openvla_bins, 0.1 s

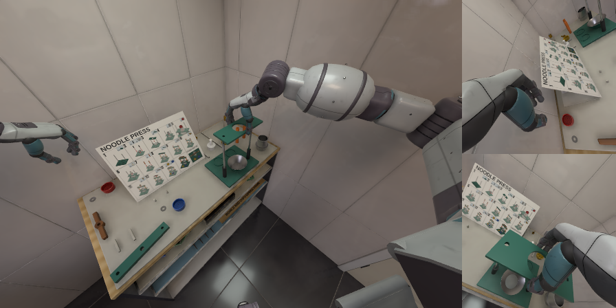R 37 -125 688, 0 70 71, -70 -51 50, 84, tips 21 7 153, 34 111 155, 9 111 155. L -610 2 567, -19 62 76, -43 64 -63, 31, tips 22 -32 153, 34 -83 154, 9 -84 155. Base. Head -15 46. Camera 1540, 0 -70 -72

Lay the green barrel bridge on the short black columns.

127 131 131 129 128 128 148 128 128 128 128 128 128 128 128 128 128 128 128 128 128 128 67 128 128 128 128 128 128 128 128 128 128 128 128 128 128
